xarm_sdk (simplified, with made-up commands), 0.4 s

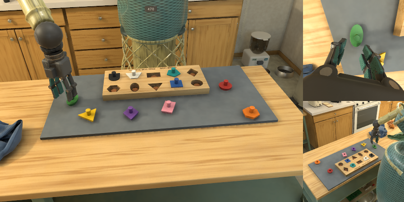R 708 -316 76, 0 0 -100, 32 95 0, 49. Base. Camera 1520 51 645, -80 -4 -60, -3 100 -2
arm.set_servo_cartesian([707.6, -315.8, 76.0, 179.9, -0.3, 161.5])
arm.set_gripper_position(375)
base.move(0.0, 0.0, 0.0)

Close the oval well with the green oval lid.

arm.set_servo_cartesian([695.1, -311.5, 66.8, 180.1, 0.0, 161.5])
arm.set_gripper_position(269)
base.move(0.1, 0.0, 0.0)
